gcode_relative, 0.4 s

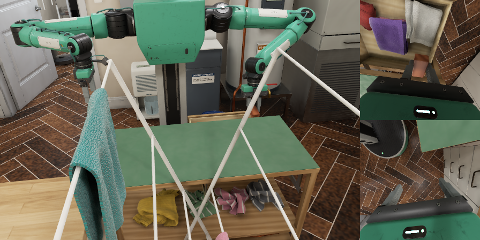R 392 -361 1008, 0 -1 -100, 100 -2 0, 100. L 348 361 841, 19 -1 -98, 2 100 0, 34. Base. Camera 1498 -81 1531, -85 7 -53, 10 99 -4

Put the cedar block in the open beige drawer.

T2 G91 G1 X2.9 Y1.1 Z-36.4 A-0.1 B-3.4 C0.0 S22.1
